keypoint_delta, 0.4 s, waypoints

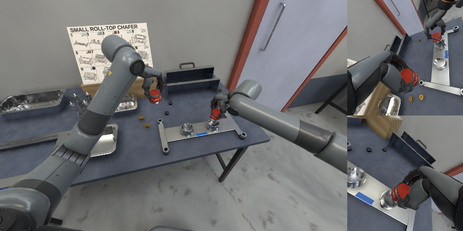R 221 482 499, -1 100 0, -22 0 97, 46, tips 17 16 124, 26 79 125, 6 78 124, -14 43 56. L -83 343 474, -2 100 1, -61 0 -80, 46, tips 17 -16 124, 26 -78 125, 6 -79 124, -14 -43 56. Base. Camera 603, 0 71 70, 100 0 0

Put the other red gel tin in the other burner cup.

R501514500498500515506500486t501518497i499490499m500493499r500499501 L500500499508499513490499489t502482497i499510499m500510498r500500500
